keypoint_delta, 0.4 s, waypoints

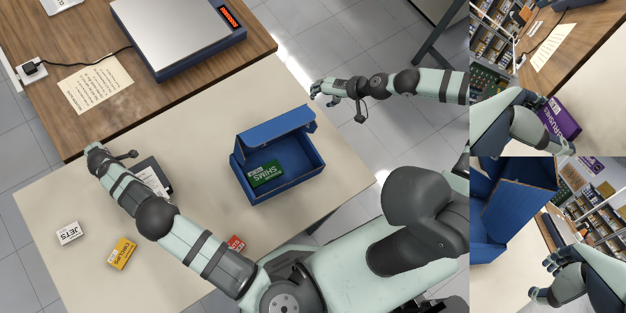R 285 1082 619, -16 98 8, -88 -17 44, 38, tips 12 14 104, 18 65 105, 3 65 105, -10 65 102. L -362 1179 460, 1 100 -1, 62 -1 -79, 68, tips 13 2 105, 17 -81 107, 3 -76 105, -10 -76 102. Base. Camera 1210, 2 93 37, 100 -3 0

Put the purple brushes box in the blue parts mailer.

R501500500503501498495499502t500500500i500500500m500500500r500500500 L503434496491500511509499488t498492501i500500500m500506500r500502500 B500500500
